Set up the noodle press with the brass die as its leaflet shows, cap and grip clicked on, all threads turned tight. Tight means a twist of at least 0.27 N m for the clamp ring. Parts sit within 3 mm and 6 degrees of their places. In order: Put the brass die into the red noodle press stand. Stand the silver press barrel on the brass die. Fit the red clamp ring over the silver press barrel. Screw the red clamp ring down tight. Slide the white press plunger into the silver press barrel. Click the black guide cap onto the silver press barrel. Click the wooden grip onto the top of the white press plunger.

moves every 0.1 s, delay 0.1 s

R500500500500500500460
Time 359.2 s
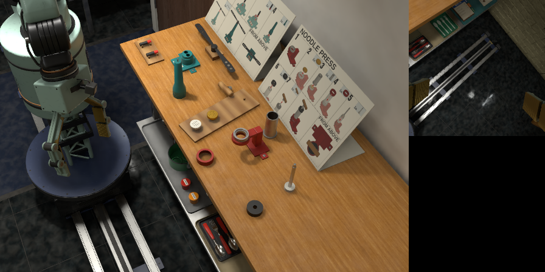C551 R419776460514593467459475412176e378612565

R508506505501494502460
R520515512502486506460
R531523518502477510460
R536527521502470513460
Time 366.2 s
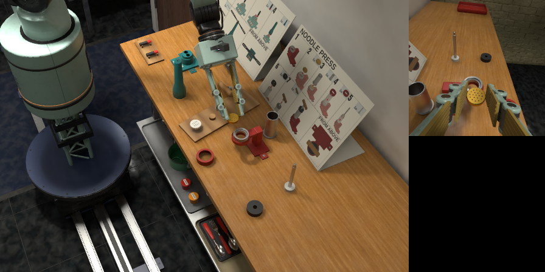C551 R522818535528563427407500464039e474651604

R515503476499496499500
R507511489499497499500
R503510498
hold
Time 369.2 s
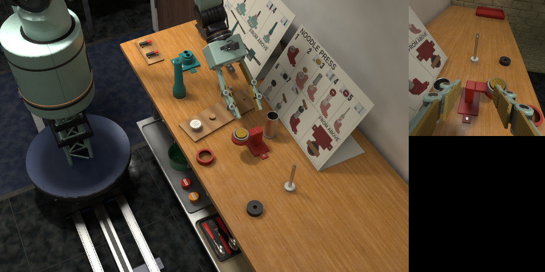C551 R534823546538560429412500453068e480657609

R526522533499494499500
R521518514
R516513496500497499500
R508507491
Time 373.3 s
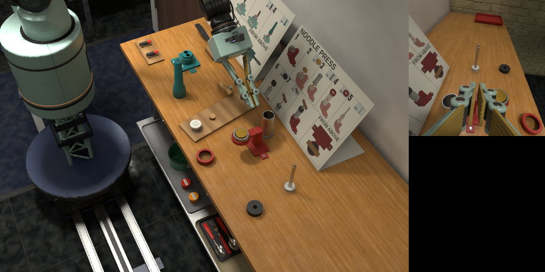C551 R538815545534558426409501458011e476652612

R521527538499515501540
R519530531499513500529
R516530522500510499500
R511523504500506499500
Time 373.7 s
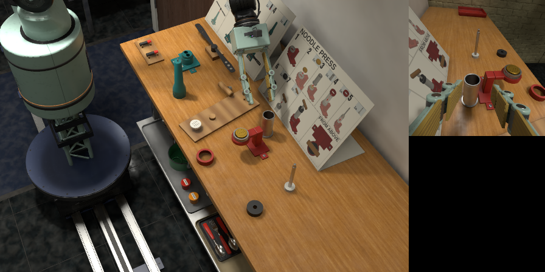C551 R547827561517557420402499479068e489668628

R506514491500502500500
R502506489
hold
R500499500
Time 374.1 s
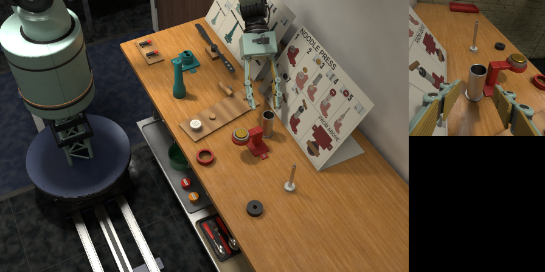C551 R550834560511557418401499486069e495677629

hold
hold
hold
R501505490
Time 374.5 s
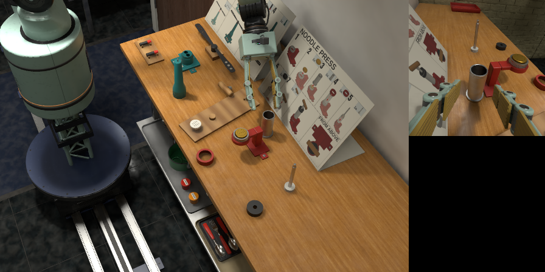C551 R550834560512557419401500485069e495676629

R503509479
R504513473501500499500
R504511475
R503508480
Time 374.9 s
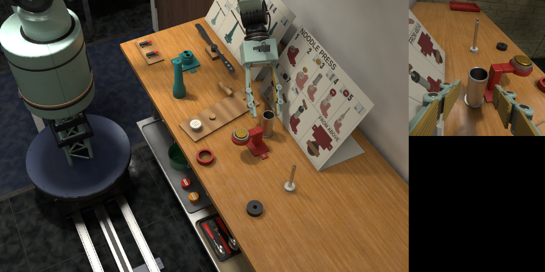C551 R551837553512558419401500486069e496679623

R502507486
R501503493
R500501498
hold
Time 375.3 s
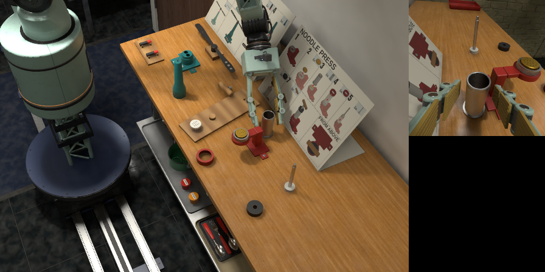C551 R552840547512558419401500485069e498682618

R500500500500500500460
R500500500
hold
hold
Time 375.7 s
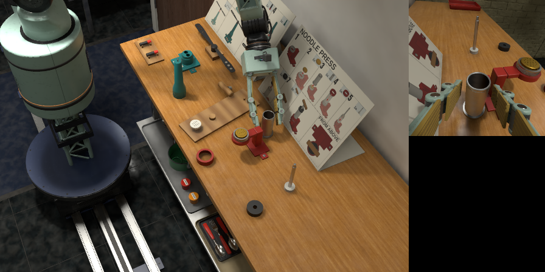C551 R552840547512558419401500485057e498682618

hold
hold
hold
hold
R496487501
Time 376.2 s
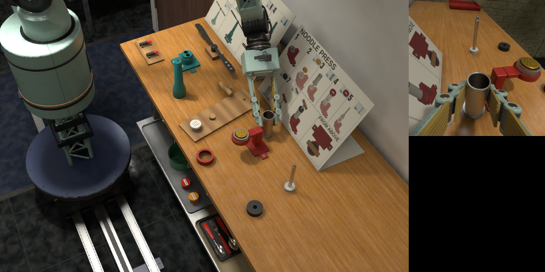C551 R552840547512558419401500485041e498682618

R491474503500499500500
R481462506500498500500
R474457505500497500500
R469456498500496501500
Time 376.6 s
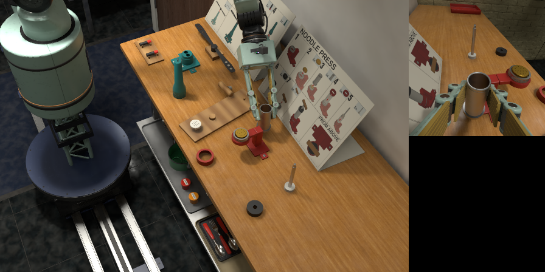C551 R548831548515558420402501483041e492672619

R469458487500497501500
R472465472499497502500
R475472463499497501500
R480480458499497501500
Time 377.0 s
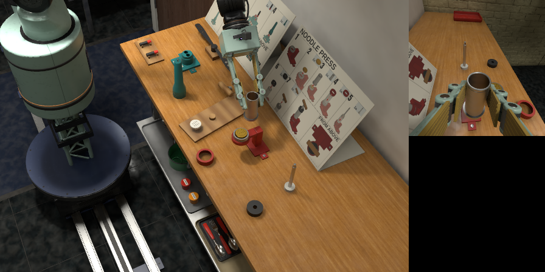C551 R535813543521558421403501475041e477653614

R484487461499498500500
R490499473499499500500
R495508486
R499508495
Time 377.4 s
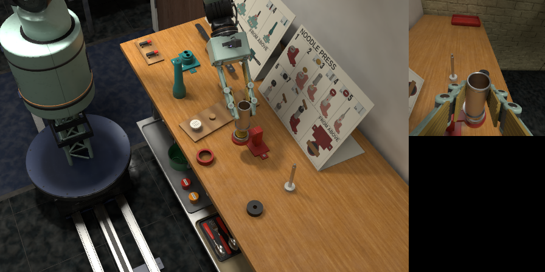C551 R528808527524558422404501471041e470647601

hold
hold
hold
R500504501
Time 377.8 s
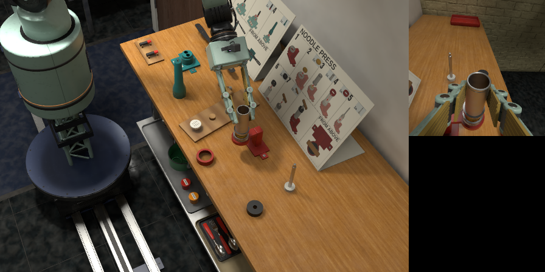C551 R528810526523557421404500471041e472650600

R500508501
R500508501
R500507501
R500506500
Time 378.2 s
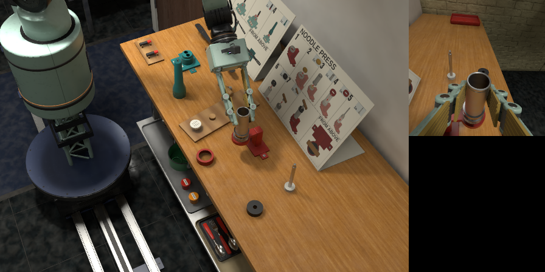C551 R528813526523557421404500472041e473652600

R500506500
hold
hold
R500500500500500500515
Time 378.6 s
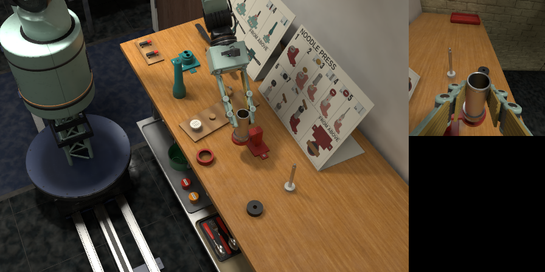C551 R528815526523557422404500471041e475653600

hold
hold
hold
hold
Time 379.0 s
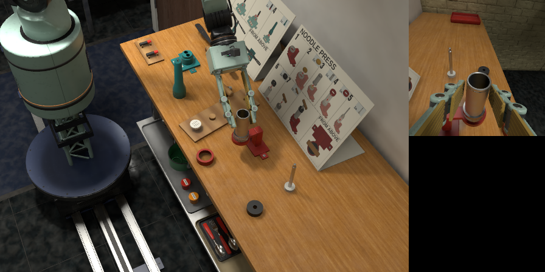C551 R528815526523557422404500471056e475653600

hold
R500483500
R498465499500500500528
R491454498503501501500
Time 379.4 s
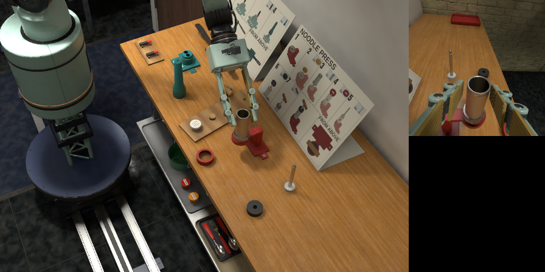C551 R528810526524557421404500471056e473652600

R484457494507502502500
R470470489512503502500
R459486486517503503500
R458499485519503504500
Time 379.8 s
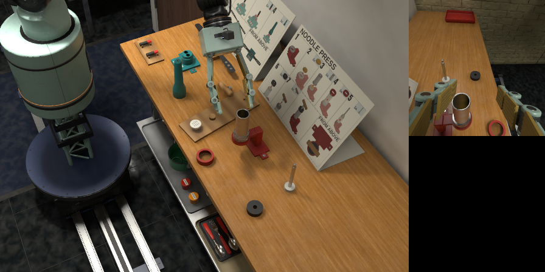C551 R518795523520567428403501474084e454634599

R462506487519504504500
R471515490518504504500
R477522491517504503500
R484524494516504503500
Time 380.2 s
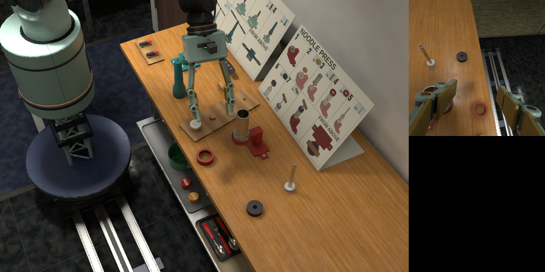C551 R503799518513584447402502479084e439626589

R489524497515503503500
R494524499513503503500
R495525499512503502500
R497524499512502502500
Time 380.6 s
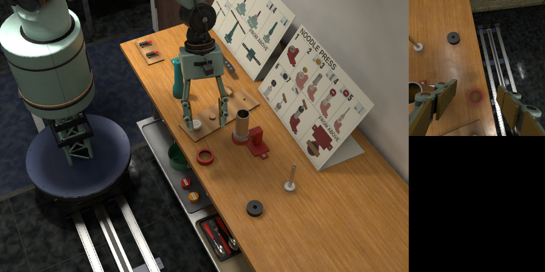C551 R499809516507593464401502485084e439629579

R497524500512502502500
R499527501512502502500
R500531500513502502500
R500536500514502501500
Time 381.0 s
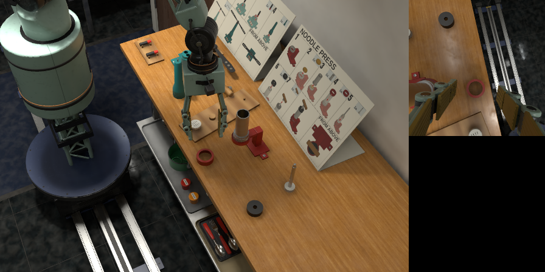C551 R498820516503598481401500488084e443636569

R500541501515503501500
R500538501512502501500
R500531500507501500500
R498518501
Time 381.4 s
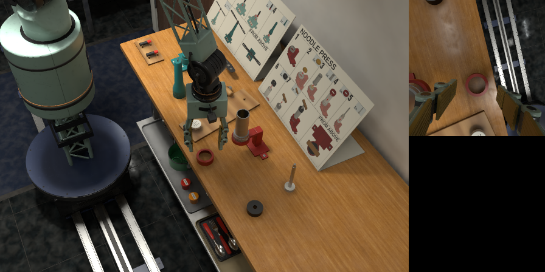C551 R499836516499600499400499492084e450649555

R499507501
hold
R500499500500500500500
hold
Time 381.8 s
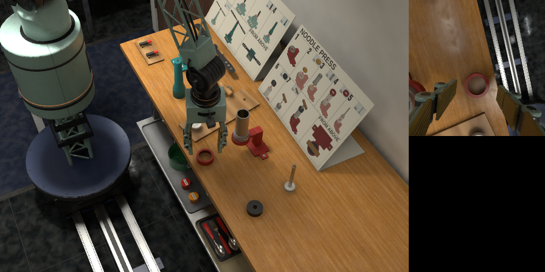C551 R498839517500600500400500492084e452652553

hold
R500506500
R500514500
R500519499
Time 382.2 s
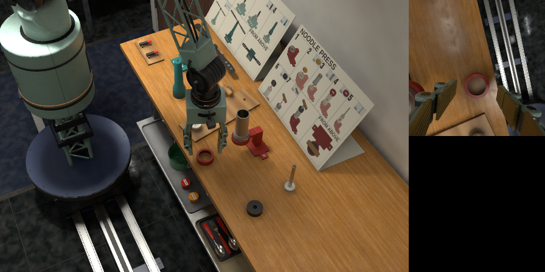C551 R498841517499600500400499492084e452653552

R500519499500500499500
R500517500
R500513501
R500507501
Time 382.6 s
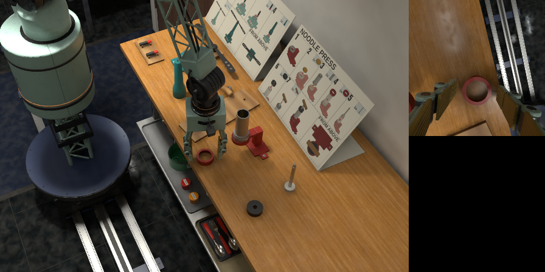C551 R498849516500600500400500492084e456659549

hold
hold
R500500500500500500461
hold
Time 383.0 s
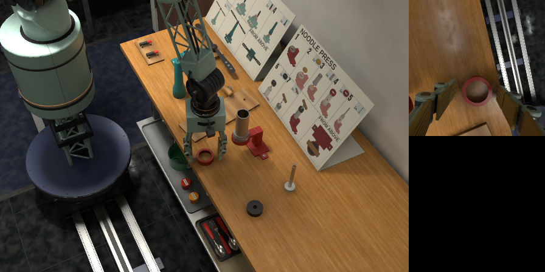C551 R498850517500600500400500492084e457660549

hold
hold
hold
hold
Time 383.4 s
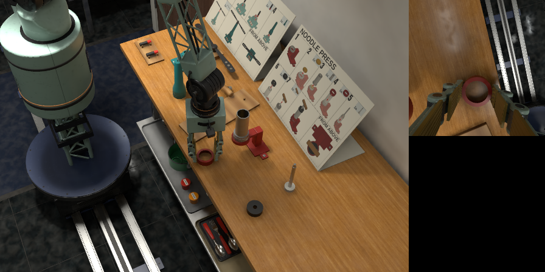C551 R498850517500600500400500492058e457660549

hold
hold
R500486500
R501472500500498500500
R504457501500494500500
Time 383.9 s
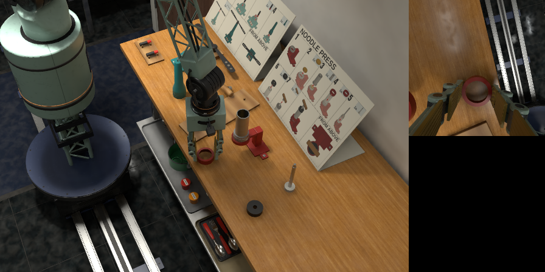C551 R499846516500600500400500492058e456658549

R507451501501491501500
R507447502501488501500
R508447502501486501500
R508447502501485501500
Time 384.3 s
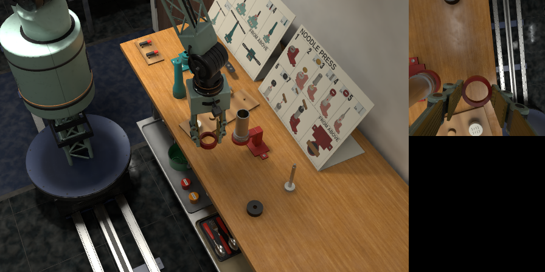C551 R501825517501600500403501476058e447645557

R508447502501484501500
R511447503501484501500
R517451505500484500500
R530462507500485501500
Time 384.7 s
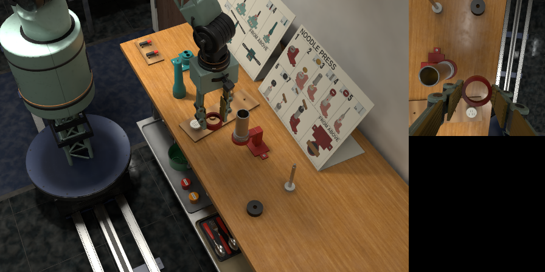C551 R505802518501600500411500454058e438634566

R541475510501486501500
R546491512501488501500
R542501511500491499500
R529510507500495498500
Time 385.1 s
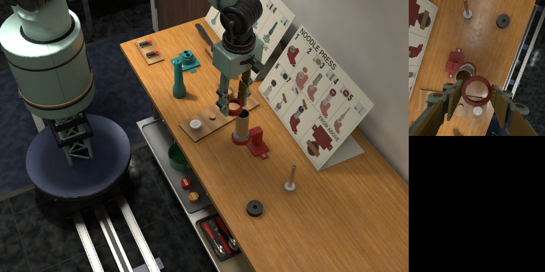C551 R522792523498600500422499438058e443635572

R515514503500497498500
R505511501
hold
hold
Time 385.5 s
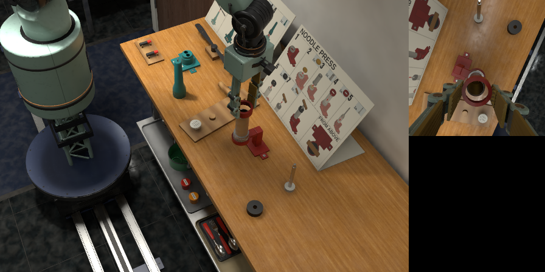C551 R528797524500600500424500435058e448639571

hold
R500506501
R501511502
R501515501
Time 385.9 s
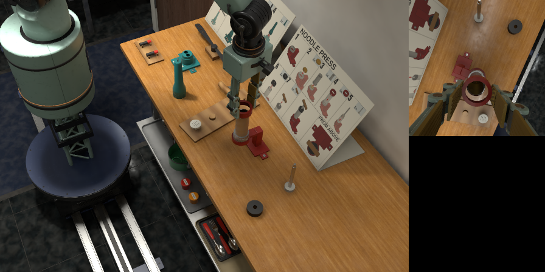C551 R528798524500600500424500435058e448639571

R500515500
R500517500
R500519500
R500525500
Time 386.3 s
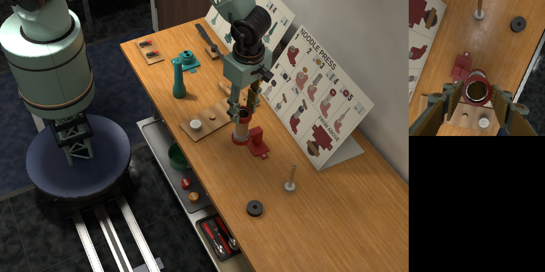C551 R528805525500600500424500435058e452642570

R500531501
R500533500
R500529500
R500522500
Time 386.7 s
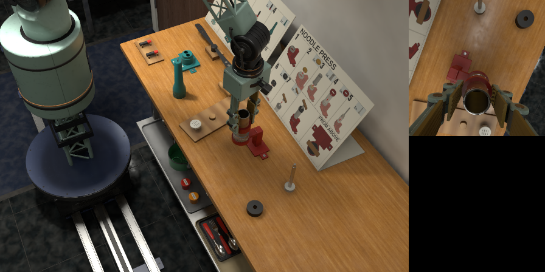C551 R528818525499600500424500435058e457648567

R500515500
R499510500
R500509500
hold
